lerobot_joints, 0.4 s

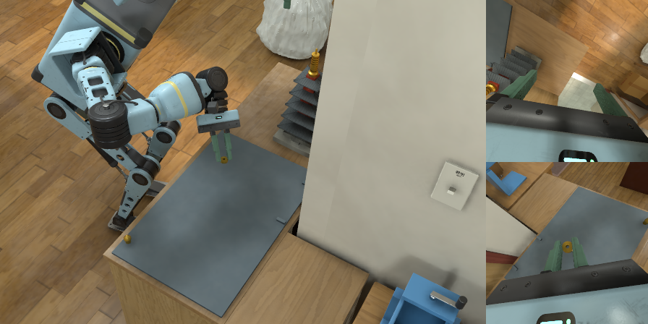R joints 145 57 -108 120 -121 108 115, 525 -395 955, 37 -63 -68, -86 -51 0, 19. L joints 151 22 -84 64 108 -115 48, 566 162 1130, 0 0 -100, 0 100 0, 110. Torso joints 315. Base. Camera 854 -1401 2143, -17 64 -75, 96 29 2
{"right_j1.pos": 145.4, "right_j2.pos": 57.3, "right_j3.pos": -108.0, "right_j4.pos": 120.3, "right_j5.pos": -120.9, "right_j6.pos": 108.0, "right_j7.pos": 114.9, "right_grip.pos": 18, "left_j1.pos": 150.8, "left_j2.pos": 21.6, "left_j3.pos": -84.2, "left_j4.pos": 64.2, "left_j5.pos": 107.8, "left_j6.pos": -115.1, "left_j7.pos": 47.8, "left_grip.pos": 100, "t1.pos": 315.2, "forward.pos": 0.0, "left.pos": 0.0, "turn_left.pos": 0.0}

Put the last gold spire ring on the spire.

{"right_j1.pos": 147.7, "right_j2.pos": 42.6, "right_j3.pos": -101.5, "right_j4.pos": 112.2, "right_j5.pos": -115.3, "right_j6.pos": 106.7, "right_j7.pos": 108.1, "right_grip.pos": 9, "left_j1.pos": 150.8, "left_j2.pos": 21.6, "left_j3.pos": -84.1, "left_j4.pos": 64.2, "left_j5.pos": 107.8, "left_j6.pos": -115.0, "left_j7.pos": 47.8, "left_grip.pos": 100, "t1.pos": 314.8, "forward.pos": 0.0, "left.pos": 0.0, "turn_left.pos": 0.0}
